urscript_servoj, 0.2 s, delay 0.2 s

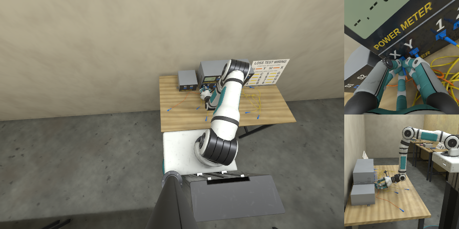R joints 24 76 104 159 70 -2, 654 -174 53, 94 -5 -34, -34 -2 -94, 9, tips 0 -8 146, 9 1 144, 8 13 150, -9 12 150, -7 1 143. Torso joints 867. Base. Camera -1 180 950, 41 -3 -91, -8 -100 0
servoj([0.4235, 1.3246, 1.8104, 2.7695, 1.2210, -0.0358])
rq_move(240)
set_thumb([0.000, -0.008, 0.146])
set_index([0.009, 0.001, 0.144])
set_middle([0.008, 0.013, 0.150])
set_ring([-0.009, 0.012, 0.150])
set_little([-0.007, 0.001, 0.143])
set_torso([0.867])
set_base([0.000, 0.000, 0.0000])

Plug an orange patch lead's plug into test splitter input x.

servoj([0.4213, 1.3243, 1.7817, 2.7540, 1.1977, 0.0235])
rq_move(255)
set_thumb([0.000, -0.004, 0.143])
set_index([0.000, 0.000, 0.140])
set_middle([0.005, 0.006, 0.147])
set_ring([-0.005, 0.006, 0.147])
set_little([0.002, 0.000, 0.138])
set_base([0.000, 0.000, -0.0003])
